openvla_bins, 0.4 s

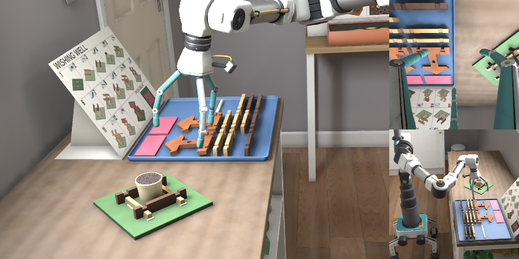R -13 -2 1299, -9 90 42, -66 26 -70, 148, tips 0 -80 200, 70 40 200, -70 40 199. Base. Camera 1383, -10 -92 -38

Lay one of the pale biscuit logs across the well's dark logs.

147 127 170 130 124 137 216 128 128 128 128 128 128 128 128 128 128 128 128
